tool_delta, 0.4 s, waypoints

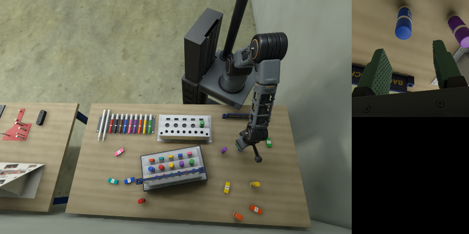R 296 936 222, 0 100 0, -90 0 -43, 55. Base. Camera 1934, -6 92 38, 100 6 0

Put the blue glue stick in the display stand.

R511490520500501499500 B500500500
